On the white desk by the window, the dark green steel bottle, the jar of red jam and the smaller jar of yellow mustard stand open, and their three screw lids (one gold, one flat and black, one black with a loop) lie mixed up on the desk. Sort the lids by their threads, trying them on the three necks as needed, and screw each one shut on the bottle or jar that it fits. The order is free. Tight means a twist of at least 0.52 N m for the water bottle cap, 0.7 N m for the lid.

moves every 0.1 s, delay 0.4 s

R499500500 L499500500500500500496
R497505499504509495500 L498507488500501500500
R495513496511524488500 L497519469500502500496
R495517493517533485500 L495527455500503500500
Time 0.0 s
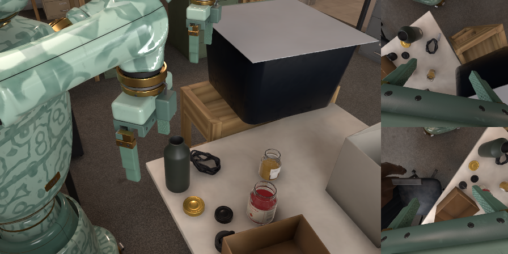C538 R484590349500600500534500594110e428546305 L509591450499600500533501594110e470556508

R496518494521535486500 L495529452500503500497
R496518497524534488500 L495530454500502499500
R498518498526533489500 L495530455499502499496
R500518497528531491500 L495529454499503500500
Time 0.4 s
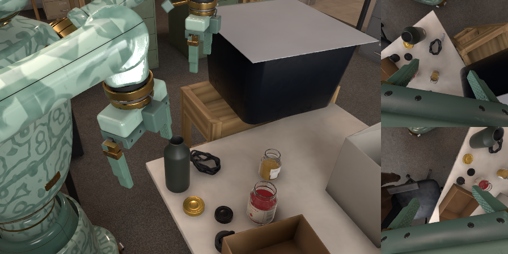C538 R482594348513599509555486583110e425551298 L508596442499600500535500594102e473556504

R501519497530529493500 L495529454499503500496
R503519498532527495500 L496532455499503499500
R504518499534525496500 L496535459499503499496
R505519499536523497500 L496540464
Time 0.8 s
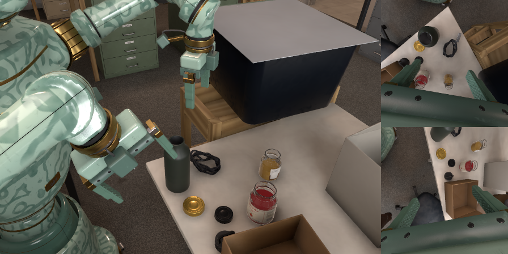C538 R482602347541586529580450535110e413569280 L506610421499600500539500592095e482559491

R506519499538521498496 L497544470499502500496
R508520500539518499500 L498547475499503500500
R509520500540515500500 L498549477500503499500
R509520500542512501500 L498537483500502499500
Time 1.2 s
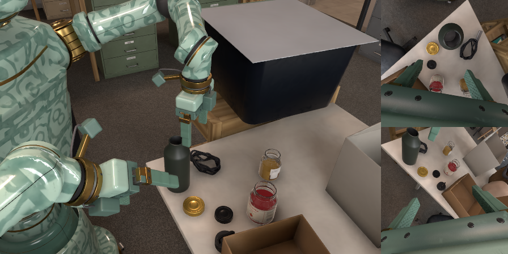C538 R483610346561566544578441481110e400588272 L504623404500600500543500590087e490564475

R509519499542509501500 L499515492
R507513500531505500500
R503506500513502500500 L500499501
R501502500503501500500
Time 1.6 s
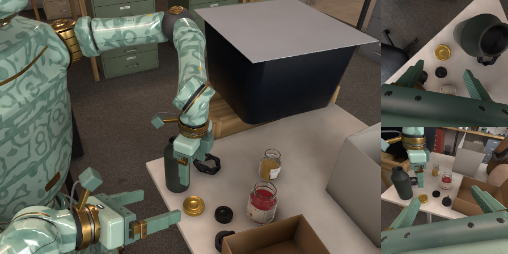C538 R486619346576535554565466432106e388605271 L503643392499600501546500589083e494576462

R500500500
hold
R500503500e500506501 L500503500
R501511500e499523505 L500511500e504512501
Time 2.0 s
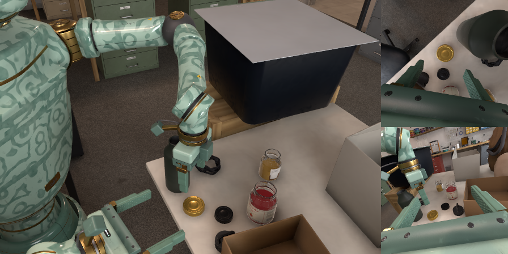C538 R489624346581511558558500419106e383619276 L503647390500600500546500589083e494578460

R501520500500500501500e497540509 L500520500e507518501
R501524499e496546511 L501524500500500501500e508520500
R500524499e495546512 L500524500e508520500
R499521500e496543512 L499521501e508518500
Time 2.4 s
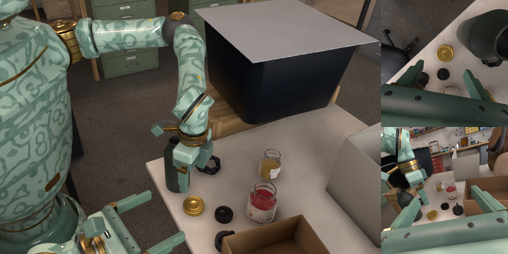C538 R489626345581511558558500418106e383621276 L503649390500600500546500589083e494579460

R499514500e498539511 L499514501500500499500e507513501
R499506500500500499500e500533510 Le505507501
R498500501e500519507
Re499505503
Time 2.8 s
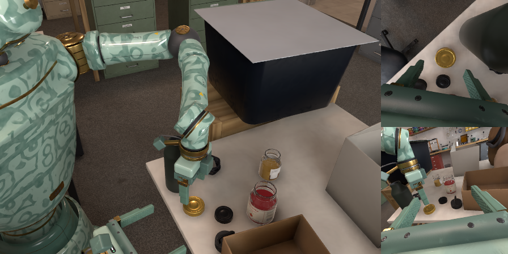C538 R489637345581511558558501419106e381639281 L503660390499600500546500589083e497588460

hold
hold
L500504500
L501520501
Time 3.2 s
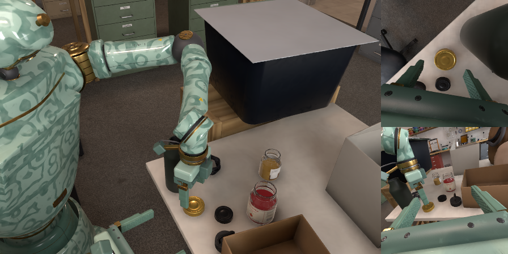C538 R489639345581511558558500419106e381653285 L503662390500600500546500589083e500592461

L502536502
L502535502
L500524501
R499499500 L499511500499500499500
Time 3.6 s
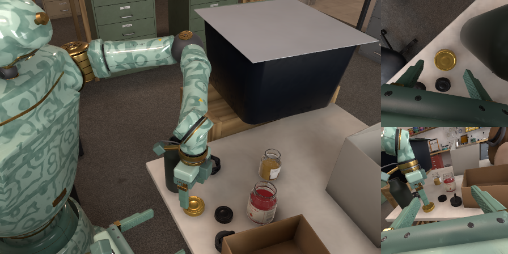C538 R489639345581511558558500419106e381653285 L503664390500600500546500589083e500592461

L499503500
hold
L500499500500500500460
L500499500500500500460
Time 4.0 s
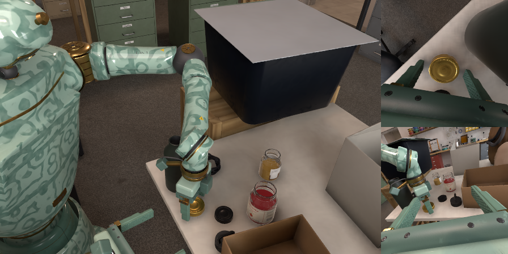C538 R489639345581511558558500419106e381653285 L504676391499600500546500589083e500601460

L499500500500500500460
L499500500500500500490
L499500500500500500490
L500500501500500500490
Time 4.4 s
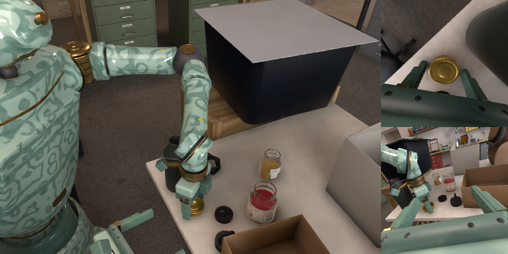C538 R489639345581511558558500419106e381653285 L504677391500600500546500589071e500601460

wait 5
L500473500
L499447500
L498437500
L499437501
L500437501501500500500
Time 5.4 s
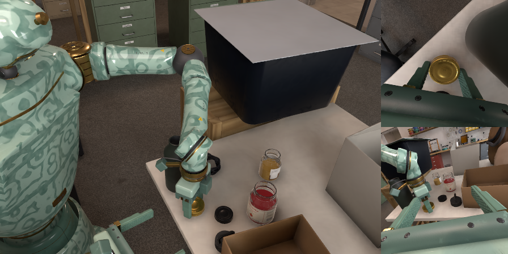C538 R489639345581511558558500419106e381653285 L503676391500600500546500589059e500601460

L502440500501498500500
L513446499500485500500
L525455499500470500500
L536466499500459500500
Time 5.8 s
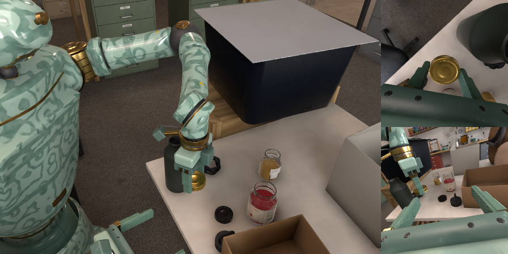C538 R489639345581511558558500419106e381653285 L504652391500600499546501589059e498586463

L543476499500452500500
L545491499500449500500
L544508499499449499500e504509479
Re501502500 L543523498499449498500e509523480
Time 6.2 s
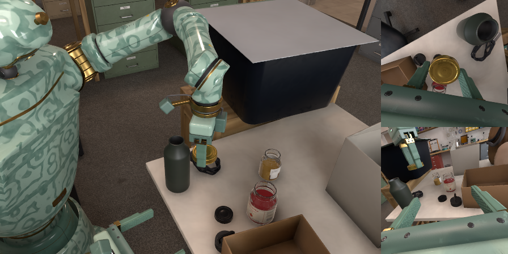C538 R489639345581511558558500419106e381653285 L512627391500600500516500599059e494571461

L543534499500448499500e510530477
L541537499500448499500
L538535499500452499500
L524522499500471498500e503525480
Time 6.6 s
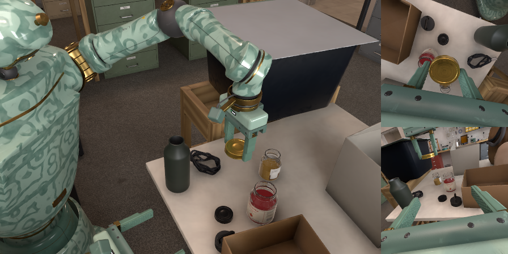C538 R489639345581511558558500419106e381653285 L531626390499600500442500582059e492568452

L507509500500491498500
hold
L499501500500500500500
hold
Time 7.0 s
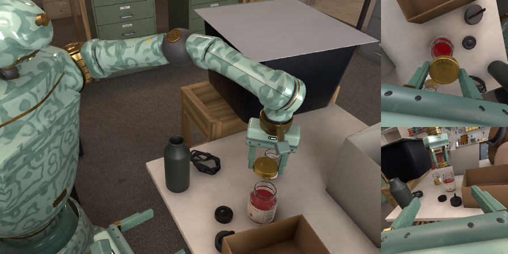C538 R489639345581511558558500419106e381653285 L548640389499600500403499522059e495581439

L499500500
L498501499
L498510492
L498519486
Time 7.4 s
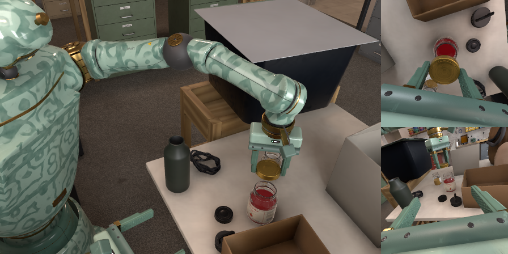C538 R489639345581511558558500419106e381653285 L549641389500600500402500519059e496584438

L499519489
L499515495
L500510499
L500507500500501500500
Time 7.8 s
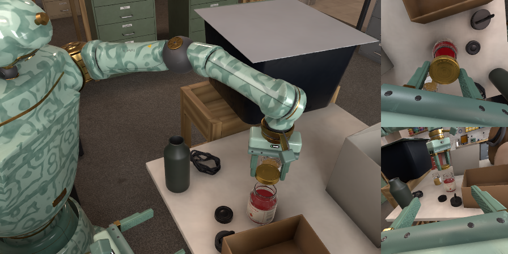C538 R489639345581511558558500419106e381653285 L548645387500600500402500519059e495586437

L499503500500507500500
L498501501500513500500
L499500502500515500500
L501500502500513500500
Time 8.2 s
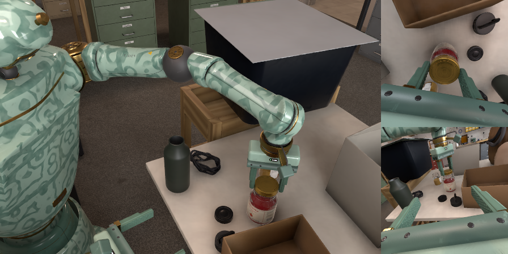C538 R489639345581511558558500419106e381653285 L548651385500600500402500519059e495590434

L501501500500502500500
L501500499500490500500
L500500499500485500500
L498501499500485500500
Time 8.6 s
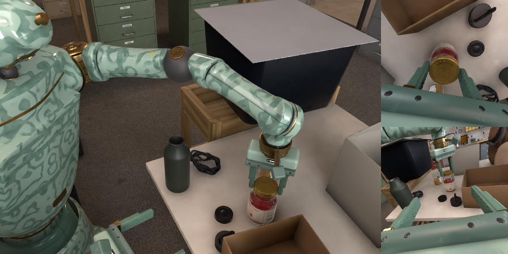C538 R489639345581511558558500419106e381653285 L548652385500600500406500535059e496591434

L498501500500491499500
hold
L500502501499500500500
L500505501
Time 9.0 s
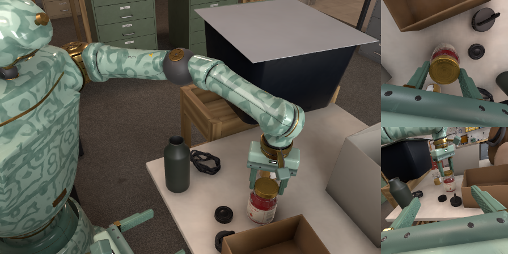C538 R489639345581511558558500419106e381653285 L549652385500600500403500524059e495592433

L500504500
hold
hold
L500502500500522500500
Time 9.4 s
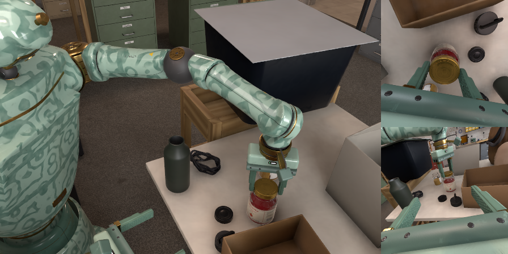C538 R489639345581511558558500419106e381653285 L548653385500600500402500519059e496591434

L500502500500544500500e500502501
L500502500500550499500
L501502500500551499500
L501502501500552500500
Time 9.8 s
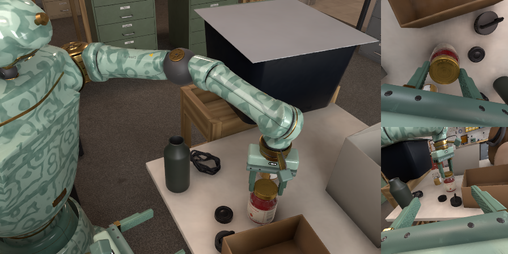C538 R489639345581511558558500419106e381653285 L548653385500600500403500524059e496592434

L501502501500552500500
L501502500500552499500
L500502500500552500500
L500502500500552500500e500504501
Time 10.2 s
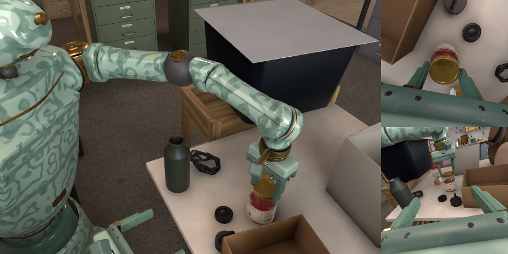C538 R489639345581511558558500419106e381653285 L548654384500600500446500584059e496594434

L500502500500552500500
L500502500500552500500
L500502500501552500500
L500502500501552500500
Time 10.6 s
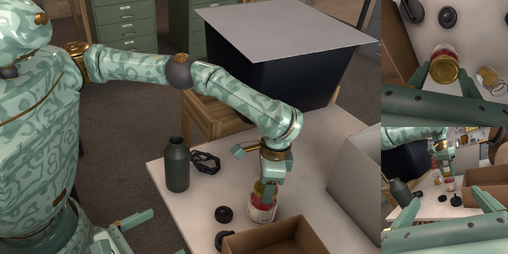C538 R489639345581511558558500419106e381653285 L548654385500600500511500599059e497596435

L499502500500552500500
L499502501501552500500e500503501
L500502501501548499500
L500502501501530499500
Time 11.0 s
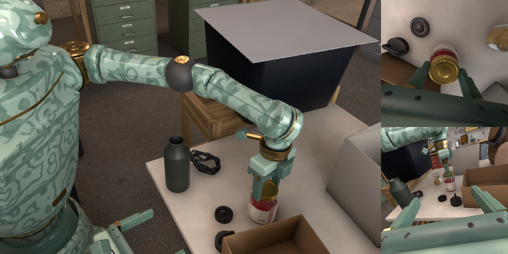C538 R489639345581511558558500419106e381653285 L548654385500600500579500562059e497598435

L500502501501511499500
hold
hold
R516504521 L501495502
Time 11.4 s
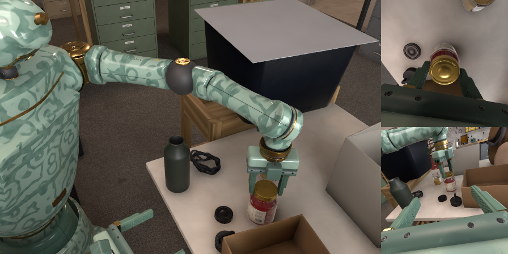C538 R489639345581511558558500419106e381653285 L548654384500600499599500485059e497600435

R533507542 L500486503
R540508550500501500500 L495471509
R538508550 L487460518
R537507550 L478466529
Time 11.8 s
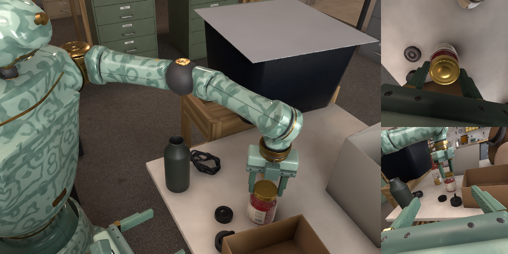C538 R490639346581511558558500419106e381653285 L548654384500600500598500481059e497600435

R537509549 L474480535
R540514547 L482491525e501492536
R538515541 Le499495511
R523510524
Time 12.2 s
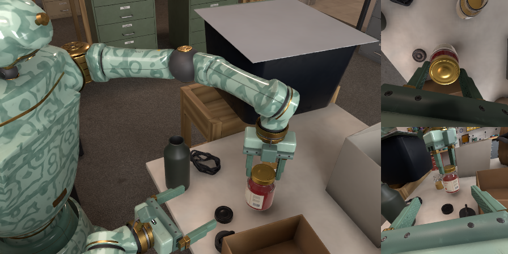C538 R507643368581510557558500418106e401665303 L545642390501600500598499481059e498595443

R507503508
hold
R499500500
hold
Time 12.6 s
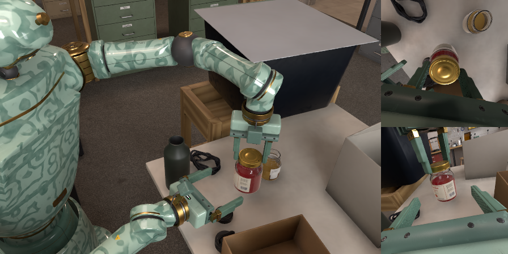C538 R523649385581510558558500418106e418668322 L539639398500600500598500481059e500591458

hold
L498498500
L498497500
hold
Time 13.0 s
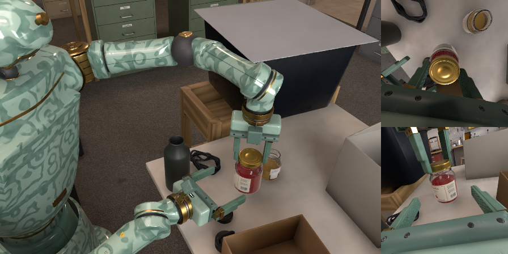C538 R525650387581510557558500418106e419667324 L539639398500600500598500481059e499591458

hold
hold
R522502518501500500500
R543505534
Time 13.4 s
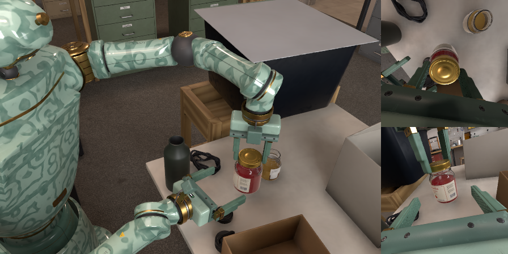C538 R525650387581511557558500418106e419667324 L539639398500600500598500481059e500591458

R544505536
R534503527500500500460
R517501515500500500460
R505499505499500500460
R500499501499500500460 L499498500
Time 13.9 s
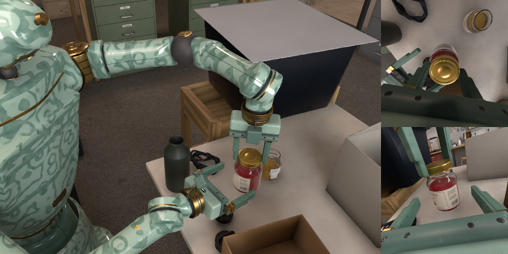C538 R534651394581510558558501418106e427664331 L539639398500600500598500481059e499591458

R499499500500500500490 L498498500499503500500
R499499501500500500490 L498498500500522500500
R500499500500500500490 L499498499500541500500
R500499500 L499498499500550500500
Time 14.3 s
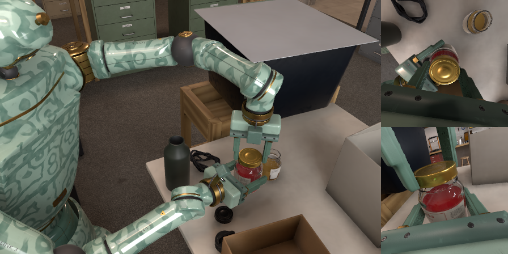C538 R544652401581510558558500418070e435658338 L539639398500600500598500481059e499591458

L499498500500551500500
L498498500500552500500
L498498500500551500500
L498498499500551500500
